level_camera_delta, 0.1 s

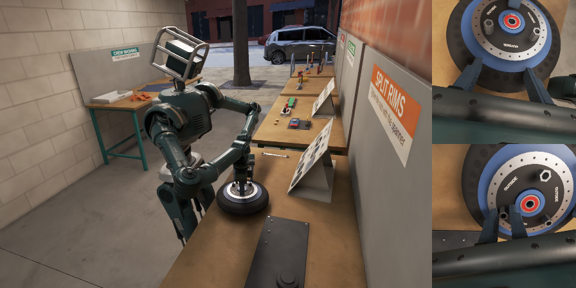R 66 655 923, 0 100 0, 12 0 99, 19. L 83 677 1057, -11 69 -71, -99 0 15, 70. Base. Camera 749, -3 41 91, 100 8 0

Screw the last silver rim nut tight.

R500500499500439500500 L501508502502500500500 B500500500
